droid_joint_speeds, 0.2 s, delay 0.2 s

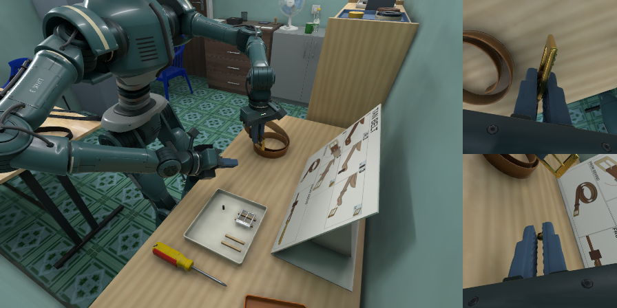R joints 56 68 -95 113 -115 -2 -56, 448 -164 101, 56 72 -42, 69 -11 72, 8. L joints 80 4 -92 72 -99 86 25, 486 -34 120, 0 2 -100, -68 -74 -1, 8. Torso joints 435. Base. Camera 650 -655 568, -30 72 -63, 92 38 -1

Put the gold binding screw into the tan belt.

[0.06, -0.35, -0.22, -0.35, -0.79, -0.80, -0.19, 0.94, 0.00, 0.00, 0.00, 0.01, 0.00, 0.00, 0.01, 1.00, 0.000, 0.000, 0.000, 0.00]
